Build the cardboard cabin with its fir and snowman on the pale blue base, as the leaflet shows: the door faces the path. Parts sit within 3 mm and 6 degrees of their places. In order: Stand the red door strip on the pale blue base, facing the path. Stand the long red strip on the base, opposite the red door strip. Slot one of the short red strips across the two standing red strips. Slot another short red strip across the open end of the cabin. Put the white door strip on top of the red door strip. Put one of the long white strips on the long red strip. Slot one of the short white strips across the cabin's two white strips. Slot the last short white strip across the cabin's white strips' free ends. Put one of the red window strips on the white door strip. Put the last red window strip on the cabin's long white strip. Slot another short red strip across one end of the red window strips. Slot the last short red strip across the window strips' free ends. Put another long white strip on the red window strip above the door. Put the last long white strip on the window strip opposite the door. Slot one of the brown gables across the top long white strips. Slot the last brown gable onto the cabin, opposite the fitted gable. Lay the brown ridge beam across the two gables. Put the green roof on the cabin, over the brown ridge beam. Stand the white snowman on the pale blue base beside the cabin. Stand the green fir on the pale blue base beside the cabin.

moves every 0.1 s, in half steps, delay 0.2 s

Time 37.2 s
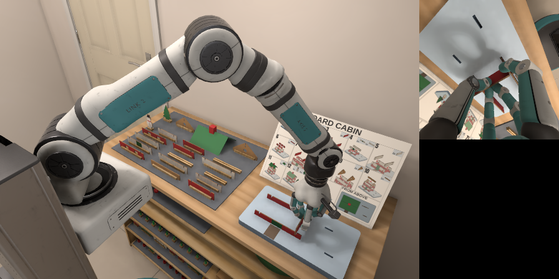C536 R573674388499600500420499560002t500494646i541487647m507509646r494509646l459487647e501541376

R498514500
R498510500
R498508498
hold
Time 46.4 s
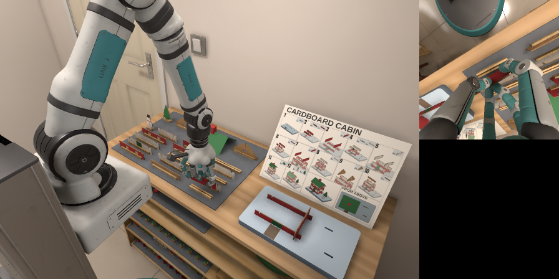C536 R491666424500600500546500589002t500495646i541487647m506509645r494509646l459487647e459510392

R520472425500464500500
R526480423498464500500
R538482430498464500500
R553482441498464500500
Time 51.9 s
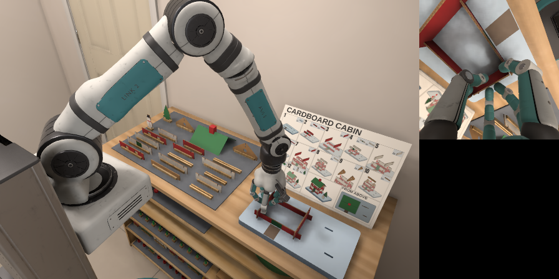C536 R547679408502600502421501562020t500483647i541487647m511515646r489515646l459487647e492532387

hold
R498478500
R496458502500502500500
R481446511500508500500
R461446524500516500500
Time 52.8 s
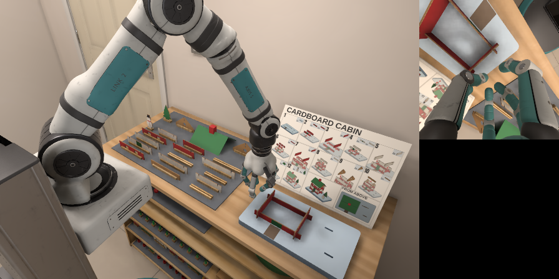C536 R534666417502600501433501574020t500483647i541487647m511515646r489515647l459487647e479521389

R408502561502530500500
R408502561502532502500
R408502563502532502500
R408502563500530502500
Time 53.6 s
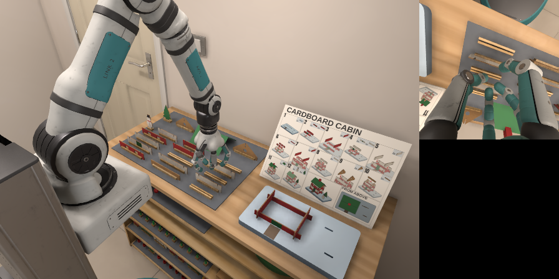C536 R494667445502600500473501596020t500483647i541487647m511515646r489515647l459487647e460517405

R410502561502532502500
R410502561502532502500
R410502561502530502500
R410502561502530502500
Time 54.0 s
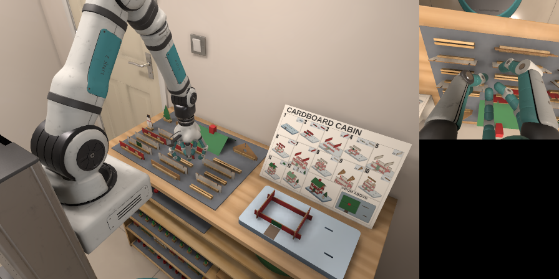C536 R474668458502600500497500600020t500483647i541487647m511515646r489515647l459487647e450517412

R410502563500530502500
R410502563500530502500
R410502561502530502500
R410502561502532502500
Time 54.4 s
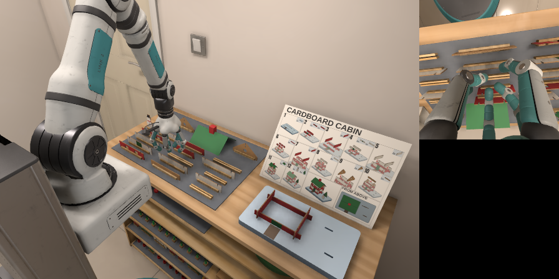C536 R453669473502600499520501598020t500483647i541487647m511515646r489515647l459487647e440520420

R410502561502532502500
R410504561502530502500
R411510559502530502500
R415518557502530502500
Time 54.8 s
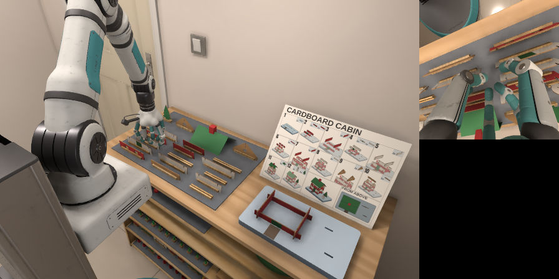C536 R433670486501600499543500590020t500483647i541487647m511515646r489515647l459487647e430525426

R436528542500524502500
R458534528500518502500
R479530513502512502500
R492520504
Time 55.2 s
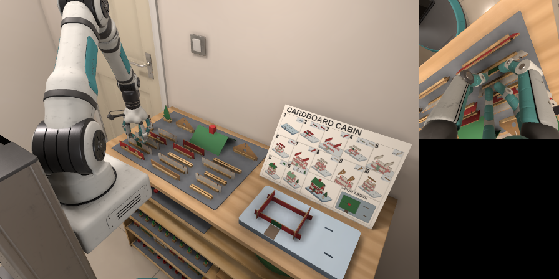C536 R418676497500600498559501581020t500483647i541487647m511515646r489515647l459487647e422534434

R498508500
hold
hold
hold
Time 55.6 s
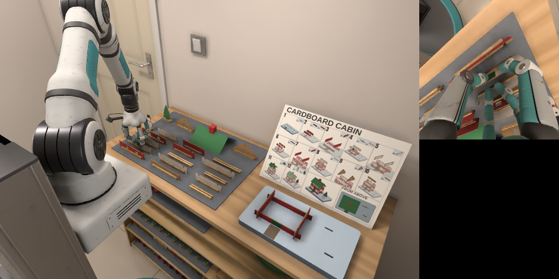C536 R417679497500600499560501580020t500483647i541487647m511515646r489515647l459487647e422536435

hold
hold
R502498496
hold
R502498496
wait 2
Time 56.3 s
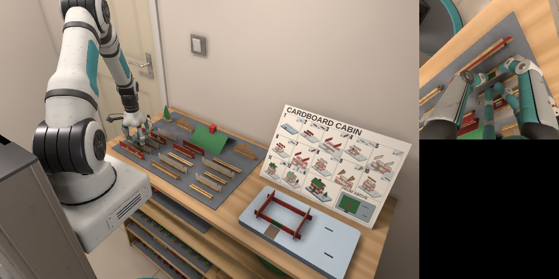C536 R417679497500600499560501580020t500483647i541487647m511515646r489515647l459487647e422536435

R500510498
R500522498
R500522498
R500514498
hold
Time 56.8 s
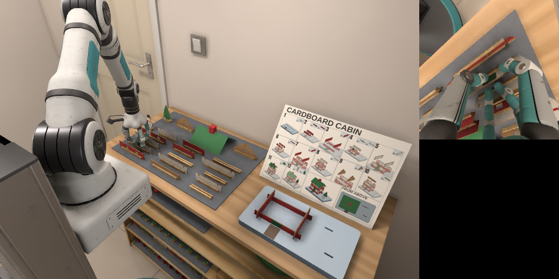C536 R417683497500600499560501580020t500483647i541487647m511515646r489515647l459487647e422538437

hold
hold
Rt500510499m496495499r505494499
hold
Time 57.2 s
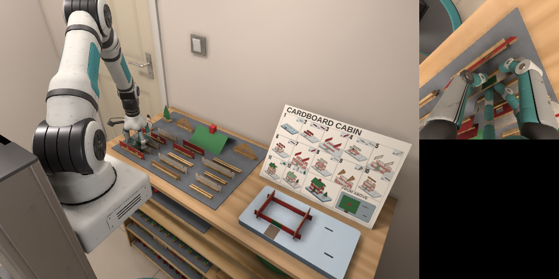C536 R417684497500600499560501580020t500483647i541487647m511515646r489515647l459487647e422539437

Rt500510498m496494499r505494498
Rt500505498m495493497r506492496
Rt500504498m495493497r506492495
Rt500506497m494492496r506492495
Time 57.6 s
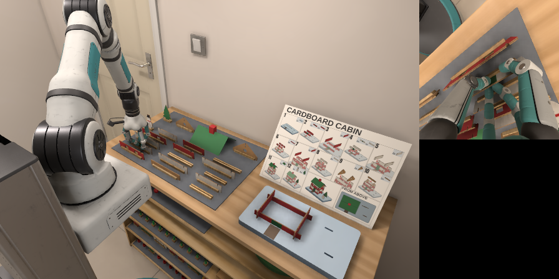C536 R417684497500600499560501580005t500493646i541487647m507510646r493510646l459487647e422539437

Rt500508496
Rt500510495
Rt500511494
Rt500512493m494494495
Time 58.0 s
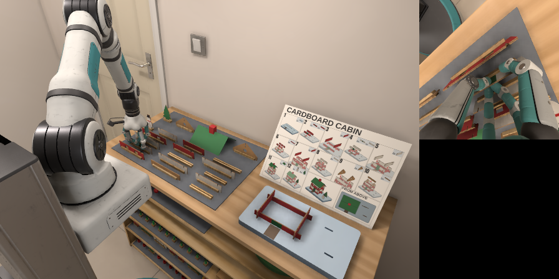C536 R417684497500600499560501580002t500493646i541487647m506508646r493508645l459487647e422539437

hold
hold
R500488498
R500474496
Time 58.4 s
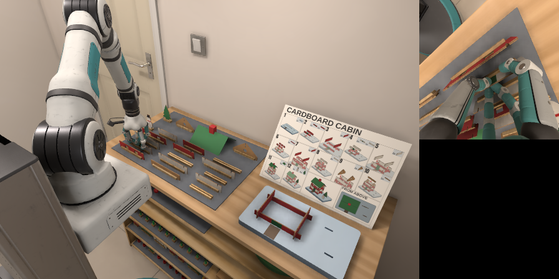C536 R417684497500600499560501580002t500494646i541487647m506508646r494508646l459487647e422539437

R502462496
R506452494
R521444483
R540442466
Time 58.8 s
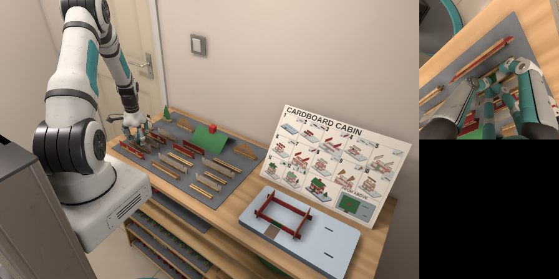C536 R418677497500600500560500580002t500494646i541487647m506509646r494508646l459487647e422534434

R561452449
R576466436
R582478430
R584484431
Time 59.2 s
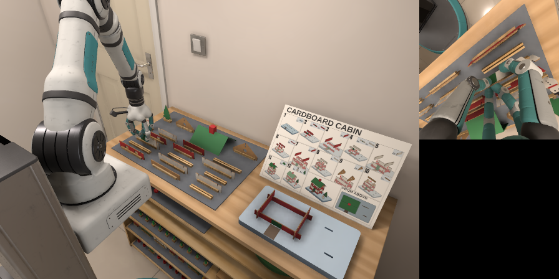C536 R430667487499600500560500580002t500494646i541487647m506509646r494508646l459487647e429523424

R584488431
R584488431
R584488431500500498500
R584490431
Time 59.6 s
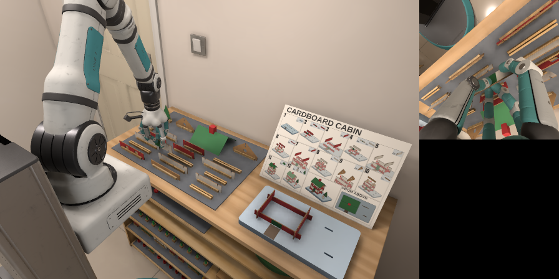C536 R449664472499600500560501580002t500494646i541487647m506509646r494508646l459487647e438517416

R586490429
R586488431
R584488431
R584488431
